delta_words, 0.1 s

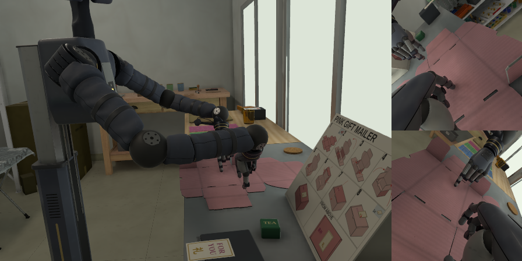R 134 408 965, 0 100 9, -8 -9 99, 39, tips 15 9 116, 15 83 115, 6 43 74, -10 40 66, -22 40 59. L 79 428 1203, 1 100 -1, 1 1 100, 67, tips 15 10 124, 15 -101 125, 6 -43 74, -10 -41 66, -21 -39 59. Base. Camera 442, -1 22 97, 100 6 0

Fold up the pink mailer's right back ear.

R right 17 down 5 near 2 tipaway 0 close 11t500507496i501494497m500500500r500500499l500500499 L left 1 down 13 away 2 tipaway 1 close 3t500497501i500500500m500500500r500500500l500500500 B500500500
